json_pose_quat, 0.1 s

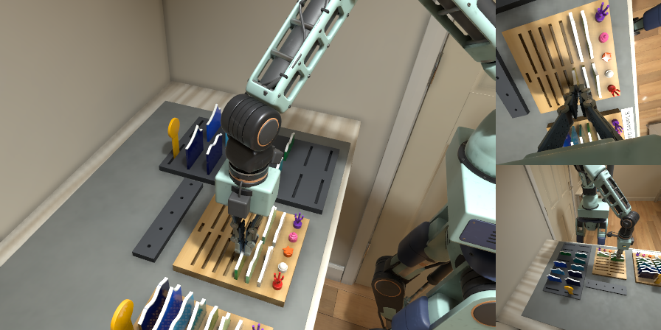R 452 260 84, 0 0 -100, -100 -1 0, 5. Base. Camera 308 710 688, 23 -72 -65, -94 -34 4
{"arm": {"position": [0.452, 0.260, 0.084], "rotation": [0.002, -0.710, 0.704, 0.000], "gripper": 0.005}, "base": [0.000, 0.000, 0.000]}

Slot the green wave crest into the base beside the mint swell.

{"arm": {"gripper": 0.020}}
